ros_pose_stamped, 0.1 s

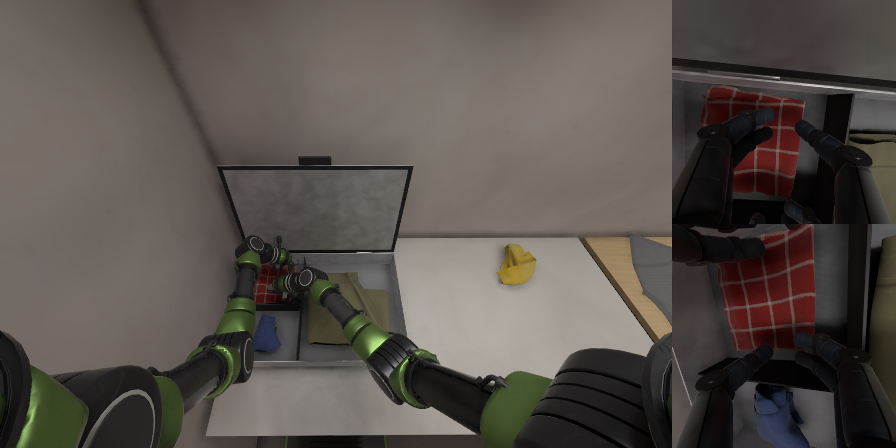R 494 205 78, 18 30 -94, -1 -95 -30, 23, tips 0 -21 145, 12 19 146, -12 19 146. L 609 207 78, 28 -1 -96, 1 -100 1, 23, tips 0 21 145, 12 -19 146, -12 -19 146. Base. Head 0 52. Camera 109 2 989, 62 0 -79, 0 -100 0
right_pose: {position: {x: 0.4937, y: 0.2051, z: 0.0778}, orientation: {x: -0.984, y: 0.017, z: -0.090, w: 0.152}}
right_gripper: {position: 0.0225}
right_thumb: {thumb_x: 0.0000, thumb_y: -0.0206, thumb_z: 0.1453}
right_index: {index_x: 0.0115, index_y: 0.0192, index_z: 0.1464}
right_middle: {middle_x: -0.0115, middle_y: 0.0189, middle_z: 0.1465}
left_pose: {position: {x: 0.6089, y: 0.2069, z: 0.0775}, orientation: {x: 0.990, y: 0.005, z: 0.140, w: 0.004}}
left_gripper: {position: 0.0226}
left_thumb: {thumb_x: 0.0000, thumb_y: 0.0206, thumb_z: 0.1455}
left_index: {index_x: 0.0115, index_y: -0.0190, index_z: 0.1465}
left_middle: {middle_x: -0.0115, middle_y: -0.0192, middle_z: 0.1464}
base: {forward: 0.0000, left: 0.0000, turn_left: 0.000}
head: {pan: 0.002, tilt: 0.906}

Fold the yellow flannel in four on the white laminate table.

right_pose: {position: {x: 0.4907, y: 0.1988, z: 0.0969}, orientation: {x: -0.984, y: 0.018, z: -0.089, w: 0.151}}
right_gripper: {position: 0.0224}
right_thumb: {thumb_x: 0.0000, thumb_y: -0.0205, thumb_z: 0.1454}
right_index: {index_x: 0.0115, index_y: 0.0190, index_z: 0.1464}
right_middle: {middle_x: -0.0115, middle_y: 0.0196, middle_z: 0.1467}
left_pose: {position: {x: 0.6059, y: 0.2025, z: 0.0965}, orientation: {x: 0.990, y: 0.005, z: 0.140, w: 0.005}}
left_gripper: {position: 0.0225}
left_thumb: {thumb_x: 0.0000, thumb_y: 0.0212, thumb_z: 0.1457}
left_index: {index_x: 0.0115, index_y: -0.0190, index_z: 0.1464}
left_middle: {middle_x: -0.0115, middle_y: -0.0190, middle_z: 0.1463}
base: {forward: 0.0000, left: -0.0001, turn_left: 0.000}
